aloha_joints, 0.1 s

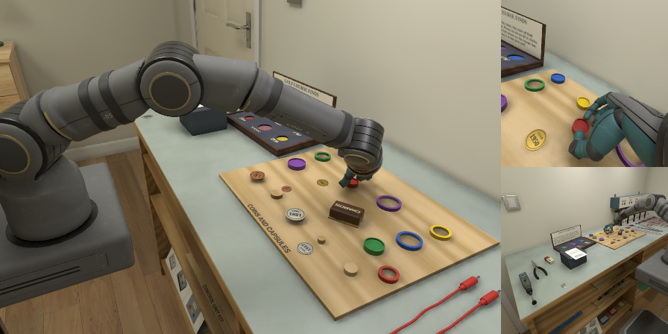R joints 28 61 8 57 43 48 -49, 643 -115 21, -5 42 -91, 99 12 0, 12, tips 15 21 90, 15 56 92, 5 37 58. Torso joints 528. Base. Camera 145 -636 456, 38 78 -50, 90 -44 0
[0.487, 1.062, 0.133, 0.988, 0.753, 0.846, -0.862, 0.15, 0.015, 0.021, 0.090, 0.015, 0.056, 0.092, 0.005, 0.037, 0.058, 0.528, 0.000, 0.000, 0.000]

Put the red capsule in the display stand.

[0.428, 0.925, 0.166, 1.195, 0.775, 0.727, -0.848, 0.00, 0.014, 0.024, 0.089, 0.015, 0.051, 0.090, 0.005, 0.037, 0.057, 0.528, 0.000, 0.000, 0.000]
